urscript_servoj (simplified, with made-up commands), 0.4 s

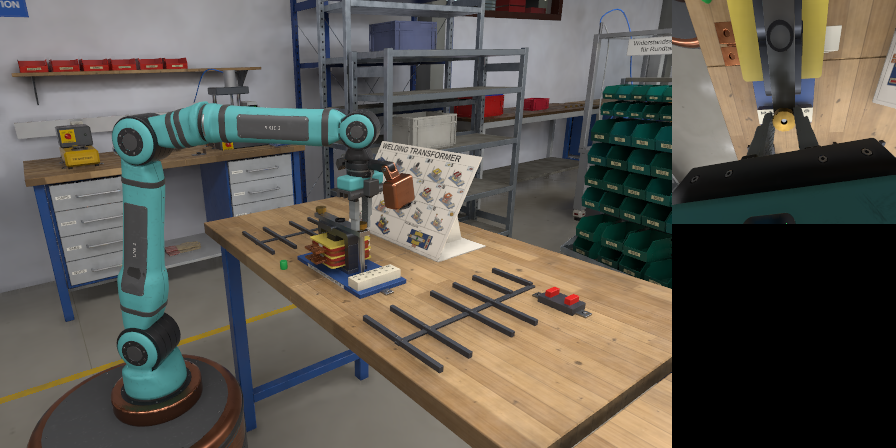R joints 60 4 89 0 88 34, 380 -550 145, 0 1 -100, 100 -8 0, 27. Base. Camera -443 -1233 495, 70 65 -31, 67 -74 -3
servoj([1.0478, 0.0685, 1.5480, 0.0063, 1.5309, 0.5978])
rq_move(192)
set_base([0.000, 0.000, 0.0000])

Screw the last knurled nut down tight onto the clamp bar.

servoj([1.0463, 0.0694, 1.5458, 0.0004, 1.5279, 1.6359])
rq_move(255)
set_base([0.000, 0.000, -0.0002])
